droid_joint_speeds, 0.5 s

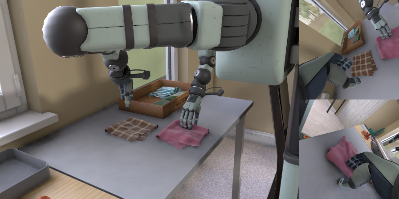R joints 101 24 0 116 -34 -2 -118, 310 -146 756, 1 9 -100, 0 100 9, 47, tips 13 10 104, 18 69 105, 3 69 105, -11 70 102. L joints 93 55 75 125 36 12 -85, 428 95 912, 5 -8 -100, -54 84 -9, 40, tips 12 -13 104, 18 -66 105, 3 -65 106, -10 -66 102. Torso joints 743. Base. Camera -142 781 1223, 54 -77 -33, -83 -56 -4

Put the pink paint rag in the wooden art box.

[-0.03, 0.00, 0.01, -0.02, 0.00, 0.00, 0.00, 0.42, 0.000, 0.000, 0.000, 0.000, 0.000, 0.000, 0.000, 0.000, 0.000, 0.000, 0.000, 0.000, 0.00, 0.00, 0.00, 0.00, 0.00, 0.00, 0.00, 0.50, 0.000, 0.000, 0.000, 0.000, 0.000, 0.000, 0.000, 0.000, 0.000, 0.000, 0.000, 0.000, 0.000, 0.000, 0.000, 0.000]
